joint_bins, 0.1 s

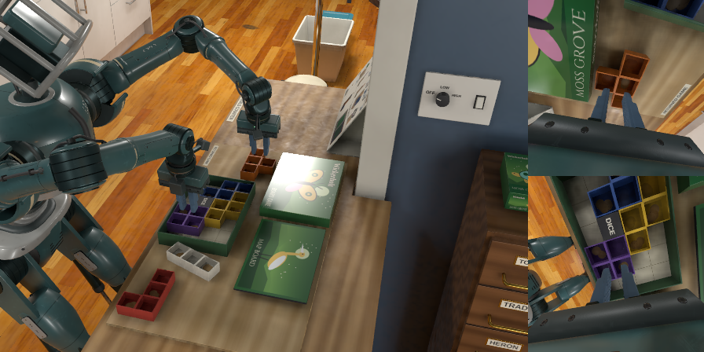R joints 120 15 -114 105 -64 62 -6, 390 14 84, 1 13 -99, 100 -7 0, 19. L joints 118 48 -123 94 -80 85 -49, 490 315 76, 0 19 -98, -100 -1 0, 24. Torso joints 347. Base. Camera 846 -1043 992, -20 79 -58, 97 25 1

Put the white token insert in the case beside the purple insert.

131 142 122 135 123 126 132 56 128 128 128 128 128 128 128 56 128 128 128 128
